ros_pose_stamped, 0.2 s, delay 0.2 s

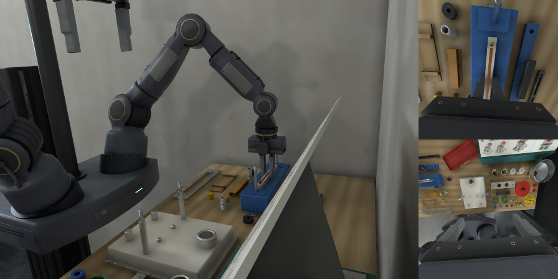R 360 -182 478, 0 0 -100, 0 -100 0, 110. L 499 311 70, 0 0 -100, 100 -1 0, 15. Base. Camera 764 -595 445, -44 86 -26, 90 44 -7
right_pose: {position: {x: 0.3602, y: -0.1821, z: 0.4781}, orientation: {x: 1.000, y: 0.000, z: -0.001, w: 0.000}}
right_gripper: {position: 0.1100}
left_pose: {position: {x: 0.4993, y: 0.3113, z: 0.0700}, orientation: {x: 0.712, y: 0.703, z: 0.001, w: 0.000}}
left_gripper: {position: 0.0151}
base: {forward: 0.0000, left: 0.0000, turn_left: 0.000}

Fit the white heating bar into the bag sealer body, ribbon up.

right_pose: {position: {x: 0.3604, y: -0.1822, z: 0.4781}, orientation: {x: 1.000, y: 0.000, z: -0.001, w: 0.000}}
left_pose: {position: {x: 0.4991, y: 0.3109, z: 0.0692}, orientation: {x: 0.712, y: 0.702, z: 0.001, w: 0.000}}
left_gripper: {position: 0.0321}
